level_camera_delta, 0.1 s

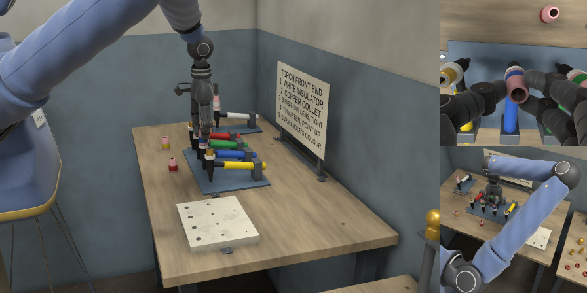R -63 458 1265, 0 100 3, -26 -3 97, 12, tips 0 -17 175, 15 20 177, -15 16 177. Base. Camera 611, -1 37 93, 100 2 0

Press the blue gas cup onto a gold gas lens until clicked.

R499511500500500500488t500531484i500473488m500478490 B500500500
